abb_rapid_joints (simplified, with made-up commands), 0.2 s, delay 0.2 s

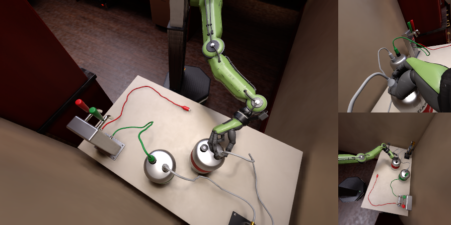R joints 18 71 41 -81 161, 221 -889 258, 8 -86 -50, -100 -6 -5, 17, tips 18 30 124, 25 62 126, 8 63 125, -10 44 55. Torso joints 682. Base. Camera 69 -1047 856, -12 43 -90, 98 22 -3
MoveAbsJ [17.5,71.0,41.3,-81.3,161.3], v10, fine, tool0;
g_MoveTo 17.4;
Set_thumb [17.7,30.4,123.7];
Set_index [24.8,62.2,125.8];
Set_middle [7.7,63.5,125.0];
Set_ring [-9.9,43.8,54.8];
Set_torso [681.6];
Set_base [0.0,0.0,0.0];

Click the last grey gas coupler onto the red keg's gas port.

MoveAbsJ [18.9,71.8,42.2,-83.9,160.7], v60, fine, tool0;
g_MoveTo 3.2;
Set_thumb [17.4,41.8,120.9];
Set_index [22.4,53.8,123.0];
Set_middle [6.1,53.8,122.3];
Set_ring [-9.9,43.7,55.9];
